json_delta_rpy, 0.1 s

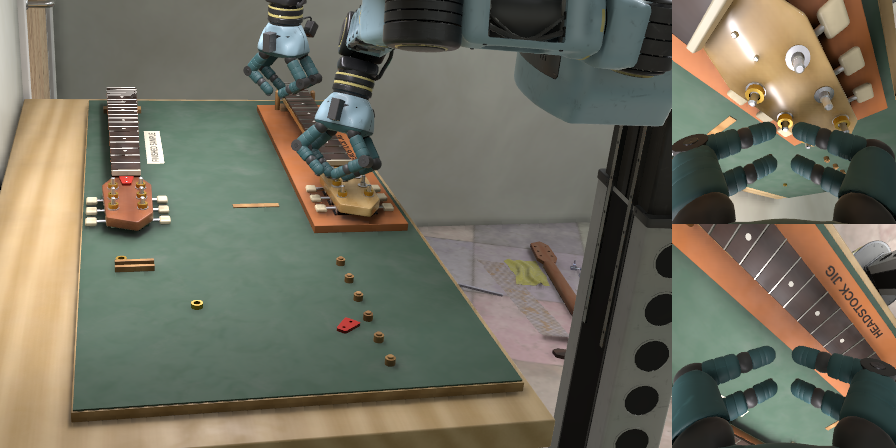R 474 -266 102, 0 0 -100, -78 63 0, 13, tips 19 -15 109, 19 15 109, -19 14 109, -19 -14 109. L 415 31 62, 20 31 -93, -83 55 0, 13, tips 19 15 109, 19 -14 109, -19 -14 109, -19 15 109. Base. Camera 580 1346 574, -12 -91 -40, -99 10 7

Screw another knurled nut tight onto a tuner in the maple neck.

{"left": {"position": {"x": -4.8, "y": -0.1, "z": 0.1}, "rotation": {"roll": 0.0, "pitch": 0.0, "yaw": 12.8}, "grip": 0.12}}
